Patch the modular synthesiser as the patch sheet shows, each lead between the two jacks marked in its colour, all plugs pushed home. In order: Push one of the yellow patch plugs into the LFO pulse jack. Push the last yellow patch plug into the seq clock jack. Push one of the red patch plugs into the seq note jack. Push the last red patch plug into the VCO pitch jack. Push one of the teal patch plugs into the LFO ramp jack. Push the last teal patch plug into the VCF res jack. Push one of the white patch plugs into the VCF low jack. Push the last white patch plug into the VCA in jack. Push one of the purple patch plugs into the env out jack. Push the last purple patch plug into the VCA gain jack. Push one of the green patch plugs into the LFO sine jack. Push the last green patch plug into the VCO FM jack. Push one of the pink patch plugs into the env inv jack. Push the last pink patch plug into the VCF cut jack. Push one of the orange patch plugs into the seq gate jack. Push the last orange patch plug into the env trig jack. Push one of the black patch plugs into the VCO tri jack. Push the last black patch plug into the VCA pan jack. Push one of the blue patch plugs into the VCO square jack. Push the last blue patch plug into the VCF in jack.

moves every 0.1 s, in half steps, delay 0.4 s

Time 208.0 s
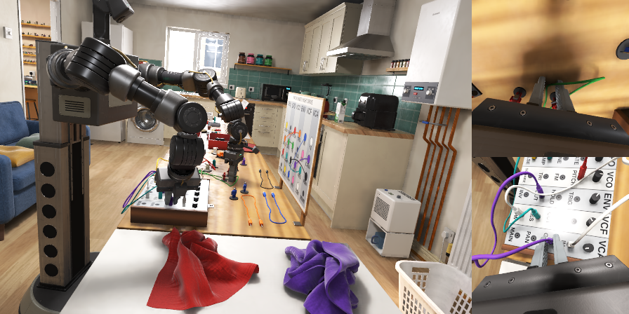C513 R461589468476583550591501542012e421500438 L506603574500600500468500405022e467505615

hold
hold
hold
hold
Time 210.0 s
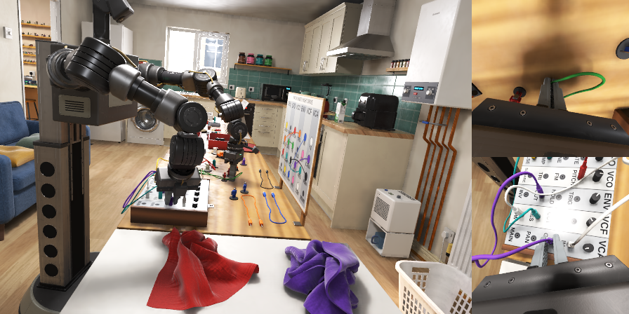C513 R461589468476584550591501542012e421500438 L505603574500600500468500405003e467505615

R499494496 L500496500
R504482489 L499490498500502500500
R510464480 L499478498
R512446473 L498468497500502500500
R513430470 L496460495500502500500
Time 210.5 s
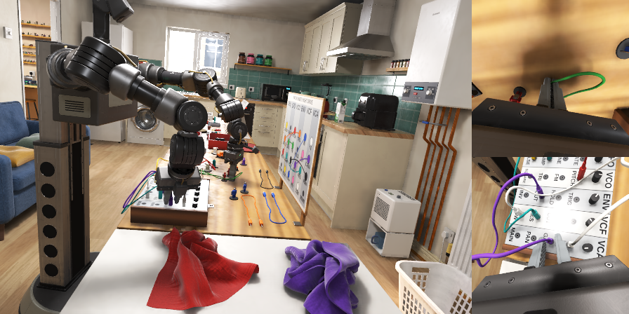C513 R461589468476584550591501542019e421499438 L505603574500600500468500405003e467505615

R515412471 L493456490500504500500
R518404487501502502500 L491450484
R524414535507508502500 L485440481
R529434584512514506521e502472509 L484426482
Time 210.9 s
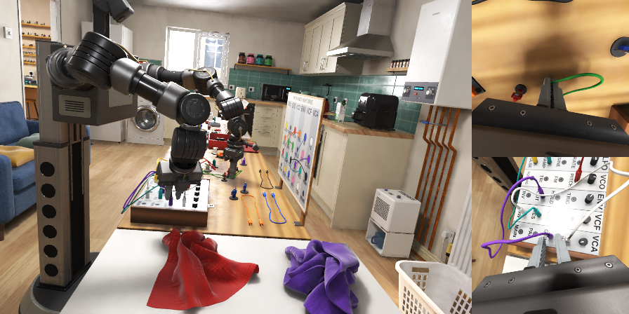C513 R463583465476583550591501542019e422496439 L505599573500600500467500406003e467503615

R530456615515516506500e496494498 L479416489500496500500
R530468628516518505540e495512494 L474408492500492500500
R529476631516518505531 L470404493500488503500
R531474630518518504538 L464402492500484503500
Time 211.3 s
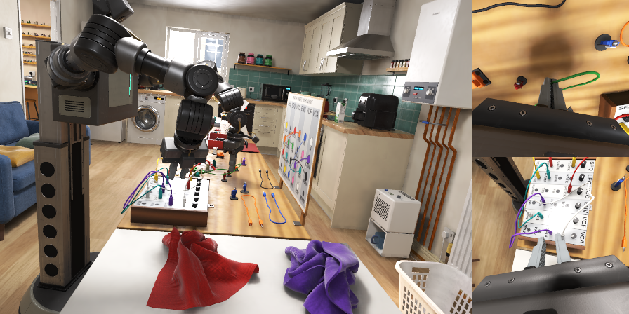C513 R467565465478582553592500539019e423486442 L503588570500600500466500406003e466493615

R532474631518520504500 L460400497501478504500
R532474631517520502530 L458400507501470504500e477420520
R530476628517520502500 L455400517502462506500e471412525
R529476621517518502500 L451402525502454506500e468410534
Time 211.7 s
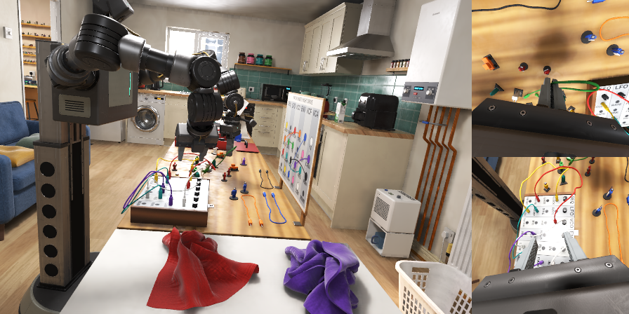C513 R473558489481576563596501528067e423489441 L498570568500600500471500404003e465481618

R525480606516516501500 L449404529500448507500e470418543
R522484589513512500500 L452406529499444508500e465422547
R516488564510510500500 L456410531498436511500e469434551
R510492543 L457412533497430512500e469440559
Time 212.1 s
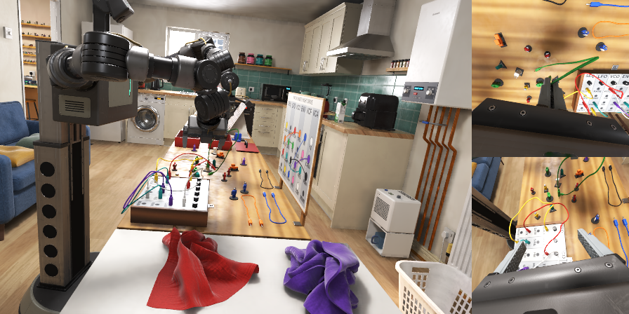C513 R479554513487568572599501516104e426497442 L490551570498600500492500400003e460465623

R506496521504504499500 L458416534495426514500e475452569
L461416532494424512500e476460574
L470418523491422512500e475466569
L477420510487422512500e478476564
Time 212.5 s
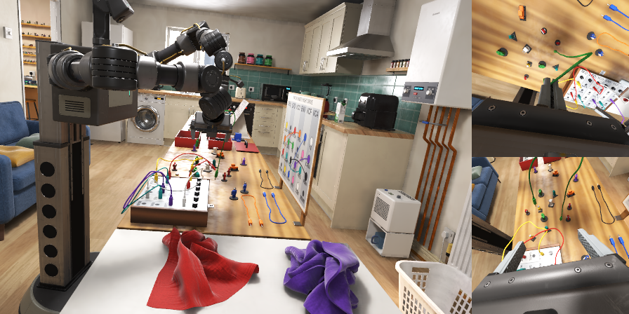C513 R482551529493562578600500509104e429501445 L481533575493600497531500405003e454451633

L485422494484422512500
L491426482481422512500
L500428470480422510500
L505430461478424507500
